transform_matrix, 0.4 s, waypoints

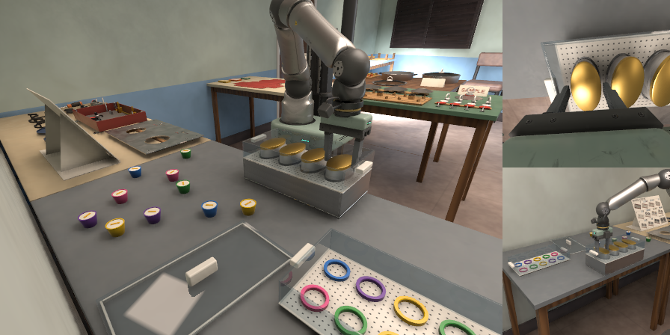R 437 419 118, 0 0 -100, 1 -100 0, 63. Base. Camera 1038 700 405, -63 -64 -43, -70 71 -4
matrix: 1.000 0.011 -0.003 0.437 0.011 -1.000 0.001 0.419 -0.003 -0.001 -1.000 0.118; gripper: 0.063
base: 0.000 0.000 0.000

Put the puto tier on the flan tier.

matrix: 1.000 0.020 -0.003 0.438 0.020 -1.000 0.001 0.418 -0.003 -0.001 -1.000 0.129
